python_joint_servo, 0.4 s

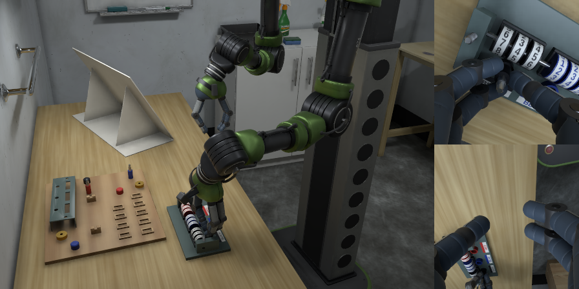R joints -42 -13 129 -23 -81 -131, 361 0 150, 2 20 -98, -99 11 0, 31, tips 0 -24 146, 12 23 147, -12 24 147. L joints 18 5 93 36 -96 94, 496 297 40, -1 7 -100, 29 -95 -7, 1, tips 0 9 145, 12 -12 147, -12 -6 146. Torso joints 666. Base. Camera 811 1077 710, -35 -81 -47, -92 39 1
right.servo_j([-0.731, -0.234, 2.255, -0.394, -1.407, -2.284])
right.gripper.move(0.031)
right.move_thumb(0.000, -0.024, 0.146)
right.move_index(0.012, 0.023, 0.147)
right.move_middle(-0.012, 0.024, 0.147)
left.servo_j([0.313, 0.092, 1.620, 0.634, -1.682, 1.634])
left.gripper.move(0.001)
left.move_thumb(0.000, 0.009, 0.145)
left.move_index(0.012, -0.012, 0.147)
left.move_middle(-0.012, -0.006, 0.146)
torso.move(0.666)
base.move(0.000, 0.000, 0.000)

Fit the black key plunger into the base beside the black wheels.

right.move_thumb(0.000, -0.025, 0.146)
right.move_middle(-0.012, 0.024, 0.146)
left.gripper.move(0.008)
left.move_thumb(0.000, 0.014, 0.146)
left.move_index(0.012, -0.016, 0.147)
left.move_middle(-0.012, -0.010, 0.146)
